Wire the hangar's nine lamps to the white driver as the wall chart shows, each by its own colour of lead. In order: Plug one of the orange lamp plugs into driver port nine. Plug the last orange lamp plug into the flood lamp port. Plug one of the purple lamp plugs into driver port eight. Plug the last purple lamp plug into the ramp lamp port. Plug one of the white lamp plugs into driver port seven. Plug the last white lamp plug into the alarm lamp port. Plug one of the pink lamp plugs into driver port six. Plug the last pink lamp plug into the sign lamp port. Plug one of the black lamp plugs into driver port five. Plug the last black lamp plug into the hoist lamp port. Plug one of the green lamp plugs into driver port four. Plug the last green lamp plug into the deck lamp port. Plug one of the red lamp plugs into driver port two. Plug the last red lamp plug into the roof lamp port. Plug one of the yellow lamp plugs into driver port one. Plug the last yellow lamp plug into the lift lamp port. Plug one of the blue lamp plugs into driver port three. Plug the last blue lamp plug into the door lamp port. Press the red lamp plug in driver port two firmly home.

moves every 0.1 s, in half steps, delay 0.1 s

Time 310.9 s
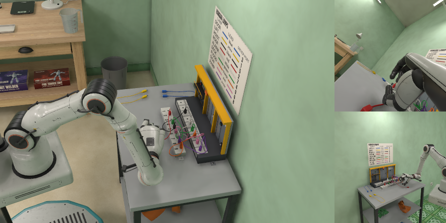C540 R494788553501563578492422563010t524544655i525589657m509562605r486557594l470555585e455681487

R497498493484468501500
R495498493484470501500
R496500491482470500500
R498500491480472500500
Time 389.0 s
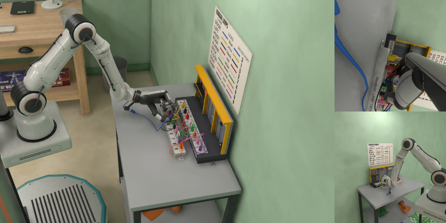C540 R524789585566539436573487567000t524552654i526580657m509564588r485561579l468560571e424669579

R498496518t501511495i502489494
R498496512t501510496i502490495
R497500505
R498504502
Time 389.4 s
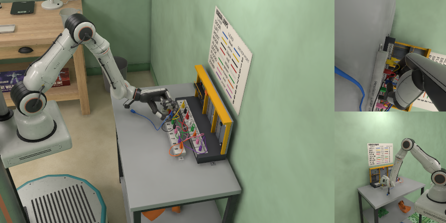C540 R524789589565539435573487567000t524552654i526580657m509564589r485561579l469559572e423669581

R498506498502500500500
R498506498504500499500
R497508495504500499500t502511495i502488494
R497508495504500499500t502513494i502487493
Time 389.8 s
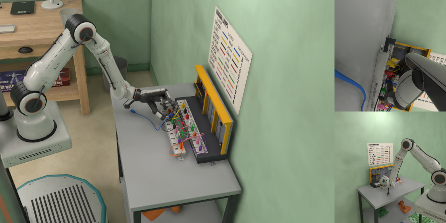C540 R524790589566540436573486566000t524552655i526580657m509564589r485561579l469559572e424670581

Rt502515493i503485492
Rt503517492i504483490
Rt503519491i504481489
Rt504520489i501479487
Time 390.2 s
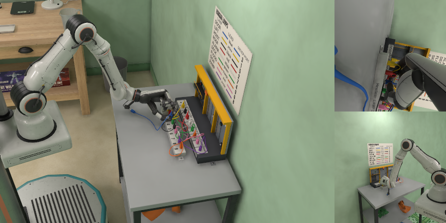C540 R524790589566541437573484566000t524553654i529580657m509564589r485561579l469559572e424670581

R497504495t504519490i497480488
hold
hold
hold
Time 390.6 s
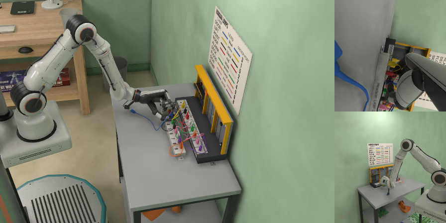C540 R524791589566541437573484566000t522553654i526580657m509564589r485561579l469559572e424670581

hold
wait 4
R501502496498506502500
R503502496497512504500
R503504496498520502500
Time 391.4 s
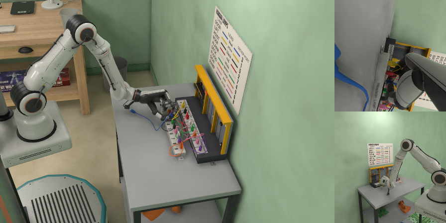C540 R524791589564541435575485564000t522553654i526580657m509564589r485561579l469559572e424671582

R503504496500526500500
R503504496500530500500
R503504496500532500500
R501504496500526500500
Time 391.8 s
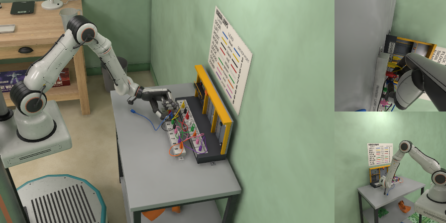C540 R524791589550542424586485548000t521553654i526580657m509564589r485561579l469559572e425675587

R501504494500520500500
R499504494500512500500
hold
hold
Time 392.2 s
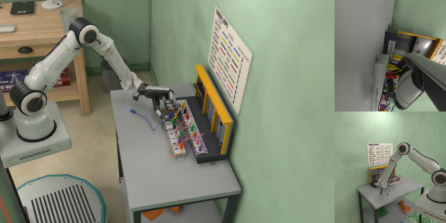C540 R523791588540542419592485537000t521553654i526580657m509564589r485561579l469559572e425677589

R499506494
R497508493
R497512493500500498500
R498512491503500496500
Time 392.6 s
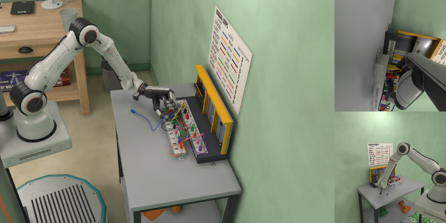C540 R523792588540542419592485537000t521553654i526580657m509564589r485561579l469559572e425677589

R496514491503502496500
R498518491503502496500
R498520491504502499500
R498518489502500498500
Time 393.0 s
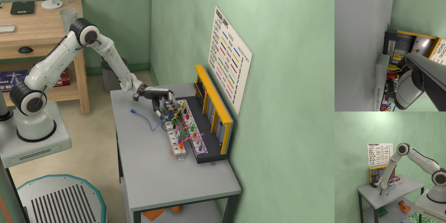C540 R523793589541543420591481537000t521553654i526580657m509564589r485561579l469559572e426678590

hold
R498514491
R498508491495502505500
R499504494490502508500
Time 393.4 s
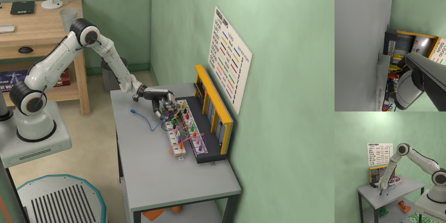C540 R523793589542544421591480537000t520553654i526580657m509564589r485561579l469559572e426679590

R501500496492500511500
R501498496494500509500
R501498496497500505500
hold
